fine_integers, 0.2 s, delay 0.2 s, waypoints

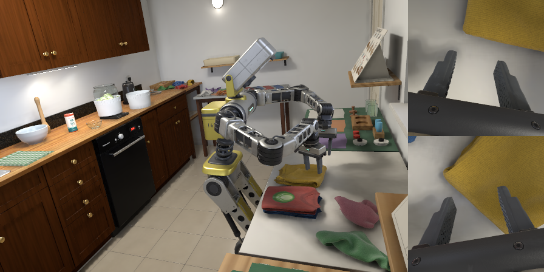R 400 -130 877, 5 9 -99, -82 57 1, 53. L 435 49 881, -5 -28 -96, -98 18 0, 47. Base. Camera 479 -1436 1501, -39 87 -31, 92 36 -14
40030,-13026,87725,-14114,27075,817,5284,43461,4899,88146,18664,-22285,2665,4735,0,0,0

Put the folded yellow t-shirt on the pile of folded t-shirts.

40766,-13812,87125,-16784,25371,1094,5286,43439,2206,87146,18767,-22393,2525,4735,-23,-7,3
